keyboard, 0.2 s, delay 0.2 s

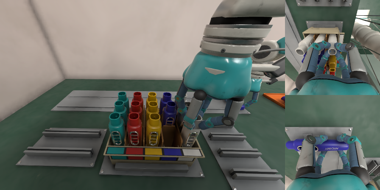R 419 283 363, -1 100 -1, -72 -1 -69, 39, tips 0 -26 124, 23 0 123, 0 27 123, -30 0 123. L 105 153 142, 0 100 1, 69 1 -72, 16, tips 0 15 123, 15 0 123, 0 -15 123, -14 0 123. Base. Head 0 34. Camera 304, 0 56 83, 100 0 0

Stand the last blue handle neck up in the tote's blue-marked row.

R> r4 s1 x19 L> x15 thumb 0 9 5 index 11 1 7 middle 0 -11 8 ring -11 1 8
